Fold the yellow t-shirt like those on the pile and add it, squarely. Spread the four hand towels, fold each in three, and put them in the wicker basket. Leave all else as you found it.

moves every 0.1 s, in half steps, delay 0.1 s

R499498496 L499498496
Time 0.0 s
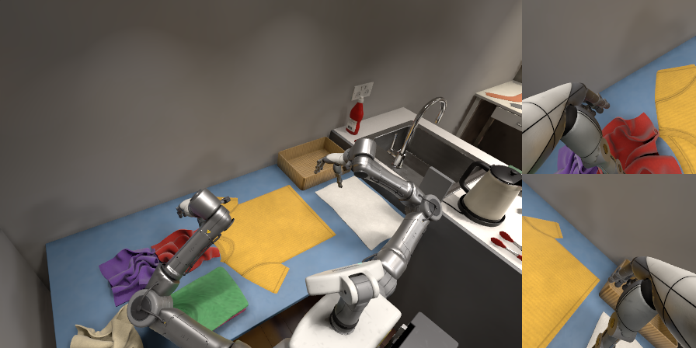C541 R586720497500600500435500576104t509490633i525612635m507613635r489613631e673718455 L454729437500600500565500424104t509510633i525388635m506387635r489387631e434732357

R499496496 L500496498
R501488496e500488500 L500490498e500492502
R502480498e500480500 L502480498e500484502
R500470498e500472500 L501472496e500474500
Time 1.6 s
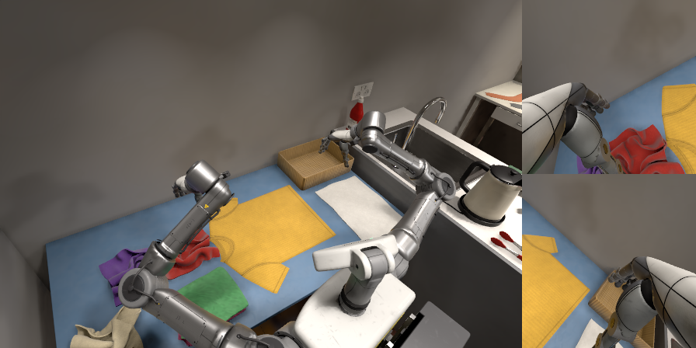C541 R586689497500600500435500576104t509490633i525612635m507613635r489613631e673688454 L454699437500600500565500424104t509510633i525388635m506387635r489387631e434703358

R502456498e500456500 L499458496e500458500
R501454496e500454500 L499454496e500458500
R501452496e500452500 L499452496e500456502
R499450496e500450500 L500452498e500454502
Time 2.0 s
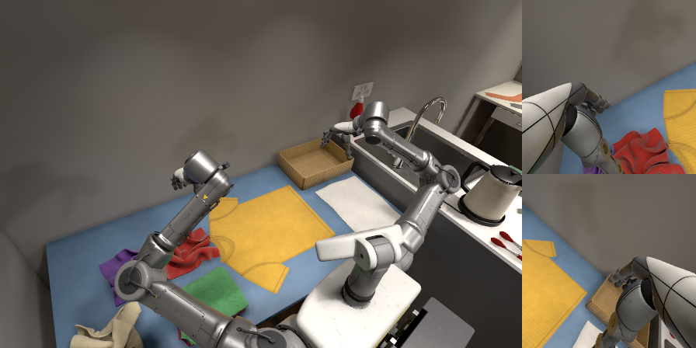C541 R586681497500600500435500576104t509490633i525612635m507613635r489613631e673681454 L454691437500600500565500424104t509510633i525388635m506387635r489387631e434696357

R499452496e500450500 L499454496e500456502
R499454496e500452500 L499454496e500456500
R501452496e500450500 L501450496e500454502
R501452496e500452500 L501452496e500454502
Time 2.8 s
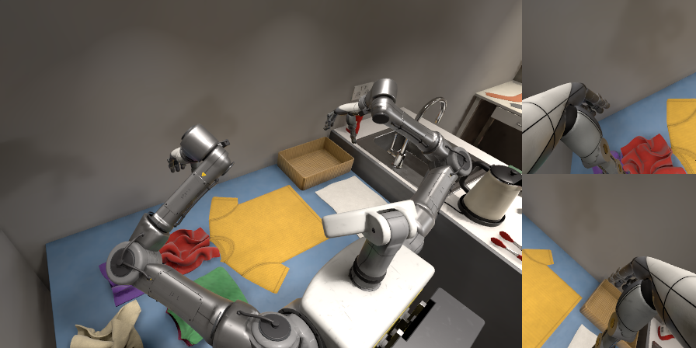C541 R586662497500600500435500576104t509490633i525612635m507613635r489613631e673661454 L454671438500600500565500424104t509510633i525388635m506387635r489387631e434676358

R501452496e500452500 L499454496e500456500
R501456496e500456500 L499456496e500458500
R499464496e500462500 L501464496e500464500
R499472496e500470502 L499472496e500472498
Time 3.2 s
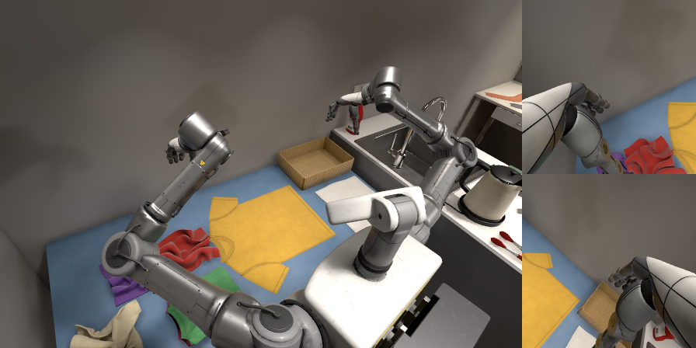C541 R586652497500600500435500576104t509490633i525612635m507613635r489613631e673652454 L454662437500600500565500424104t509510633i525388635m506387635r489387631e434666357

R499480496 L499482496e500484498
hold
hold
hold
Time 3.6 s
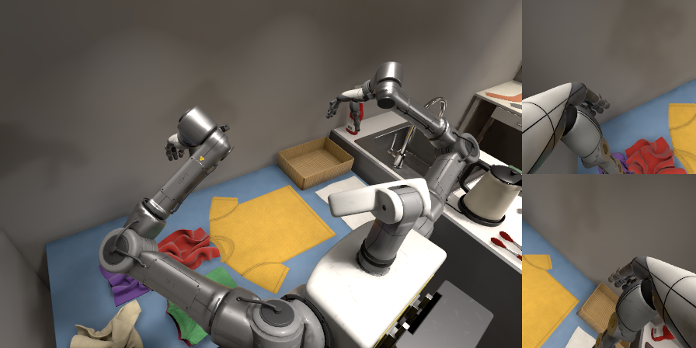C541 R586650497500600500435500576104t509490633i525612635m507613635r489613631e673648455 L454659437500600500565500424104t509510633i525388635m506387635r489387631e434662357

hold
R501496496
R501498496
R503506491 L498506488500506498500e492498485
R504518487500500498500 L497520480497512496500e480490465
R507530481498500498500 L493536467493520495500e468486436
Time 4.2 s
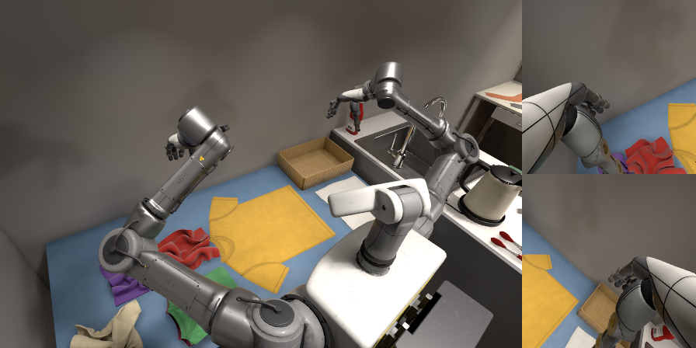C541 R586650497500600500435500576104t509490633i525612635m507613635r489613631e673649455 L454660437500600500564499423104t509510633i525388635m506387635r489387631e433662356

R510540476497500496500 L491548455491526493500e466488424
R510546472497498496500 L490554451489530492500e467486420
R510546474495498497500 L493554453489530492500e471482421
R510550476495500497500e502520498 L493556453489530492500e479500432
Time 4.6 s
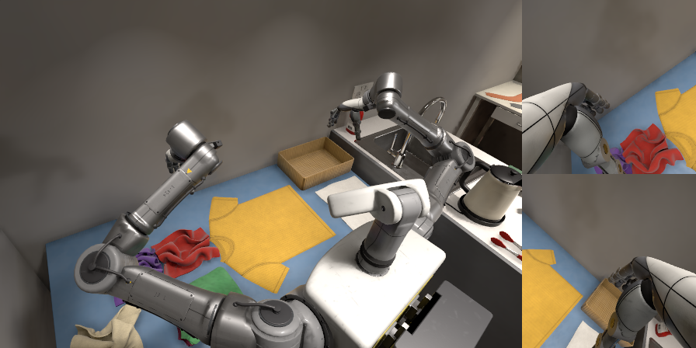C541 R588658493501600498435502576104t509490633i525612635m507613635r489613631e674658455 L453670429503600492549492413104t509510633i525388635m506387635r489387631e426659341

R510548476495500495500e507536491 L493554453489530494500e483518444
R512550472e505544491 L491558453487530494500
R510546474497500496500 L491556453487530496500
R510548474495500495500e516524483 L493558453487530496500
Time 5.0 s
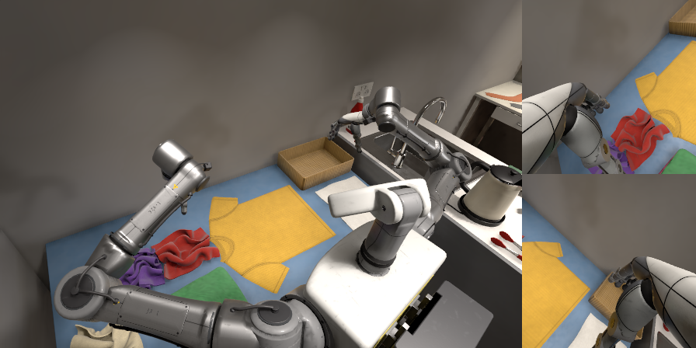C541 R590669488504600495435506576104t509490633i525612635m507613635r489613631e676668453 L451682419505598483528482406104t509510633i525388635m506387635r489387631e423661328

R510546474e521506477 L495556452487530496500
R510548474495498497500e519510477 L495556452488530498500
R510548474495498497500 L495554454488530500500
R510548476497498496500 L495556454486530500500
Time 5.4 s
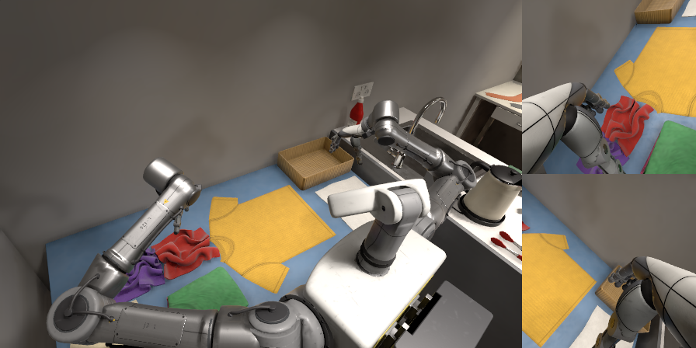C541 R593680483506600493435510575104t509490633i525612635m507613635r489613631e680673448 L450694409502596473506473404104t509510633i525388635m506387635r489387631e422667319

R513546478497500496500 L495556456486528500500
R516534483497502496500e535472466 L494542464490522500500
R512522486e555396451 L498526474494516501500
R504516485e547362452 L499518480494512501500e499502496
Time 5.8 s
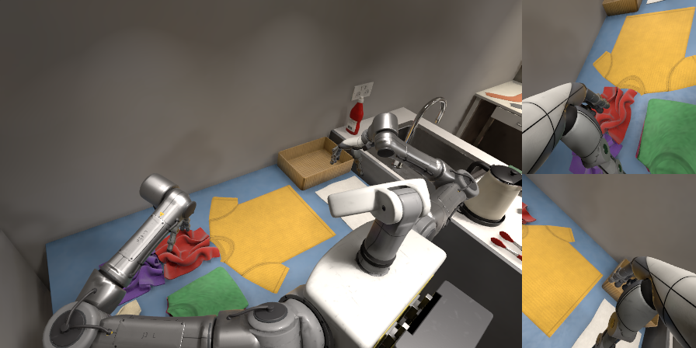C541 R595690479508599490435513575104t509490633i525612635m507613635r489613631e684677442 L449705401495593464487464407104t509510633i525388635m506387635r489387631e422670314

R504514487e532370457 L499518480494510501500e499504496
R502514489498500498500e517380465 L497520482496510501500e501508494
R498518490498498498500e500390476 L497524480496512501500e503512491
R498526488498498498500e493412483 L496534472492516503500
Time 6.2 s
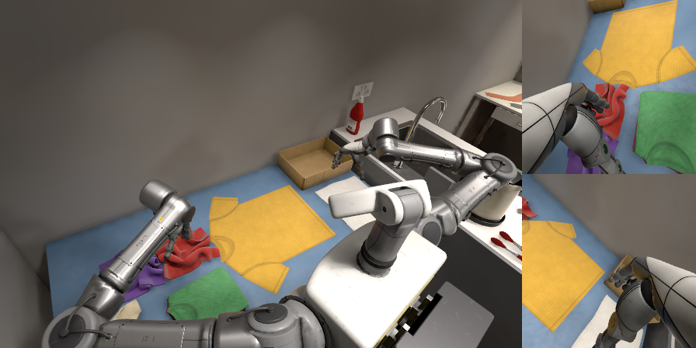C541 R597693477510599490435514575104t509490633i525612635m507613635r489613631e692650433 L448710397492592462480461410104t509510633i525388635m506387635r489387631e422671312

R500520490498498500500e493450491 L497540466490520504500
L498528474494516503500
L500510488498508500500
hold
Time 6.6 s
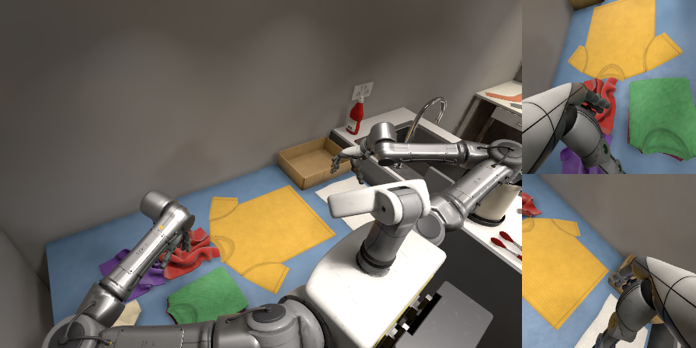C541 R596697476510599488434516574104t509490633i525612635m507613635r489613631e691638430 L447717391485590458470456415104t509510633i525388635m506387635r489387631e422674309

hold
hold
hold
L501498496
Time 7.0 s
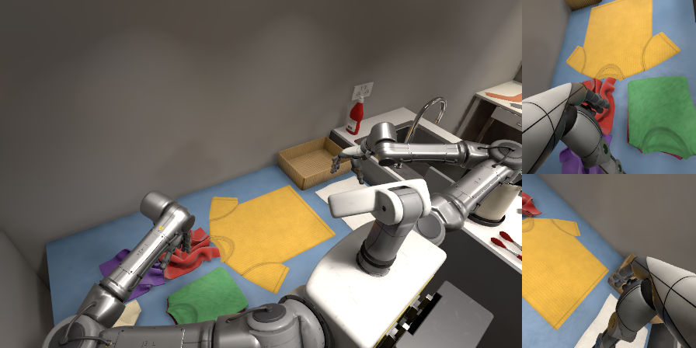C541 R596697476510599488434515574104t509490633i525612635m507613635r489613631e691638430 L447717391485590458469456416104t509510633i525388635m506387635r489387631e422674309

R501496496
L501498496
hold
hold
hold
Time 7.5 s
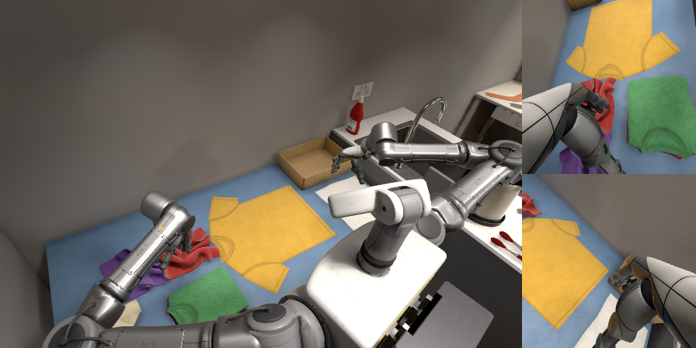C541 R597697476510599488434515574104t509490633i525612635m507613635r489613631e692638430 L447717391485590458469456416104t509510633i525388635m506387635r489387631e422674308

B499495497
B496483491
R504500499498500500500 B493468483
R513502504 B490455476
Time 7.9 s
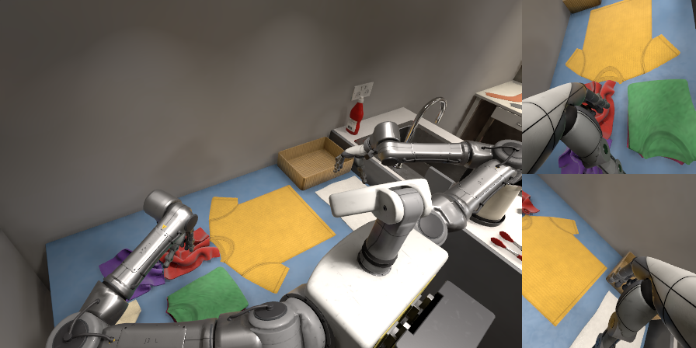C541 R601696476511599488436516575104t509490633i525612635m507613635r489613631e695638430 L451718395485590459467456416104t509510633i525388635m506387635r489387631e425674311

B487447471
B486444470
B487446471
L493500493500500500500 B489452474
